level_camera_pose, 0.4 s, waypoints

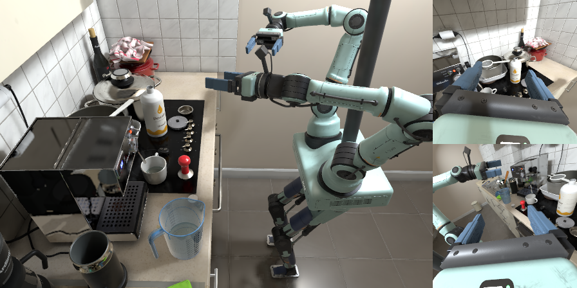R 170 460 1051, -44 17 -88, -88 13 46, 94. L 9 411 736, -86 15 49, 51 26 82, 94. Camera 788, 0 67 75, 100 0 0
R542615513456517412412513546094 L502603434414515549551526582094

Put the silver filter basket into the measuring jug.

L485612473417516554556536575094
